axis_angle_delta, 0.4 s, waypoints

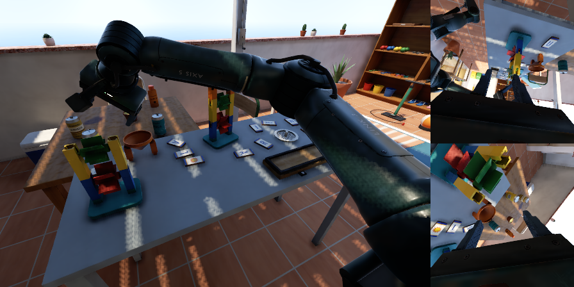R 592 43 258, 63 33 -70, 28 75 60, 87. L 481 280 260, 1 -73 -68, 100 2 0, 44. Base. Head -23 34. Camera 111 -35 441, 76 -32 -56, -39 -92 0

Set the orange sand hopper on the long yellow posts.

right position: 4.6 -2.8 -4.4; rotation: -0.73 -0.30 0.61 27.2; gripper: 11.0
left position: 0.0 0.0 0.0
base: 0.0 0.0 0.0
